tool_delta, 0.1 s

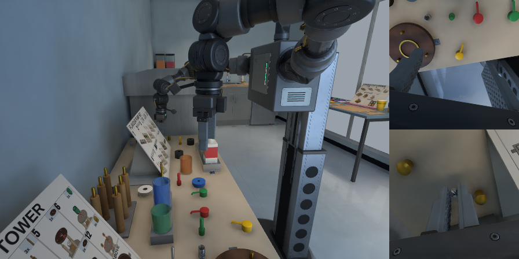R -210 396 1277, -1 100 0, -4 0 -100, 11. L 33 185 518, 0 100 0, 29 0 96, 78. Base. Camera 486, 0 29 96, 100 1 0

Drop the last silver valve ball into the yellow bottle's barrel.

R542531464500500499498 L500500500 B500500500
